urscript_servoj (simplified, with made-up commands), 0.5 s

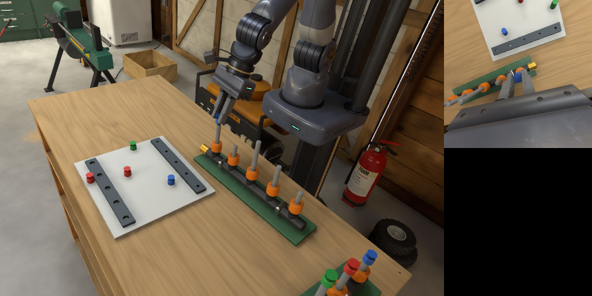R joints -10 22 105 -8 33 -161, 488 60 163, 34 -2 -94, -4 -100 1, 18. Torso joints 520. Base. Camera 928 588 577, -53 -60 -60, -79 60 10
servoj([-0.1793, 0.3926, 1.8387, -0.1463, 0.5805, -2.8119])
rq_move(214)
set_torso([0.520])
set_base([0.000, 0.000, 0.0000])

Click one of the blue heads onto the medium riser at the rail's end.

servoj([-0.1814, 0.4130, 1.8502, -0.1551, 0.5493, -2.8000])
rq_move(255)
